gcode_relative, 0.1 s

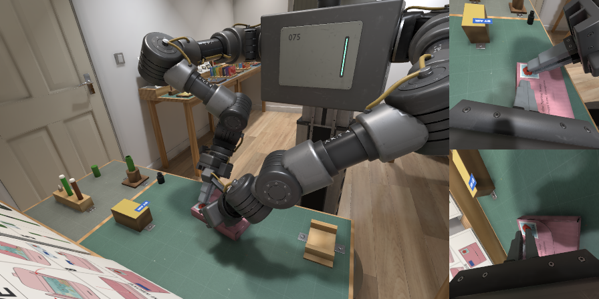R 488 -162 849, 65 -2 -76, -76 3 -65, 7. L 514 -121 840, -17 -73 -66, -97 23 0, 0. Camera 839 213 1265, -69 -56 -46, -59 80 -8

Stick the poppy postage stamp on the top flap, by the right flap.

T1 G91 G1 X3.9 Y0.5 Z-0.9 A0.0 B0.0 C0.0 S8.5
T2 G91 G1 X0.0 Y0.1 Z0.0
